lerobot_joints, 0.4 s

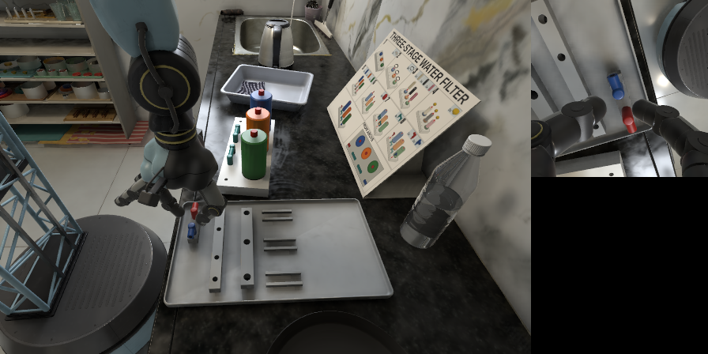R joints 37 59 9 115 -40 12 -148, 523 -255 83, -5 2 -100, -91 41 5, 25, tips 0 -26 175, 30 124 157, 0 23 178, -30 125 157. Torso joints 765. Base. Camera 618 -618 516, 9 72 -69, 99 -10 3
{"j1.pos": 36.8, "j2.pos": 58.6, "j3.pos": 9.1, "j4.pos": 115.3, "j5.pos": -40.4, "j6.pos": 12.2, "j7.pos": -148.0, "grip.pos": 17, "thumb_x.pos": 0.0, "thumb_y.pos": -25.5, "thumb_z.pos": 175.4, "index_x.pos": 30.3, "index_y.pos": 124.3, "index_z.pos": 157.4, "middle_x.pos": 0.0, "middle_y.pos": 23.2, "middle_z.pos": 178.0, "ring_x.pos": -30.3, "ring_y.pos": 124.9, "ring_z.pos": 156.7, "t1.pos": 765.2, "forward.pos": 0.0, "left.pos": 0.0, "turn_left.pos": 0.0}

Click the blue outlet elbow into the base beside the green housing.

{"j1.pos": 36.6, "j2.pos": 58.6, "j3.pos": 8.6, "j4.pos": 115.4, "j5.pos": -40.4, "j6.pos": 12.0, "j7.pos": -147.7, "grip.pos": 17, "thumb_x.pos": 0.0, "thumb_y.pos": -25.9, "thumb_z.pos": 175.5, "index_x.pos": 30.3, "index_y.pos": 125.0, "index_z.pos": 156.9, "middle_x.pos": 0.0, "middle_y.pos": 23.6, "middle_z.pos": 178.1, "ring_x.pos": -30.3, "ring_y.pos": 124.9, "ring_z.pos": 156.7, "t1.pos": 765.2, "forward.pos": 0.0, "left.pos": 0.0, "turn_left.pos": 0.0}
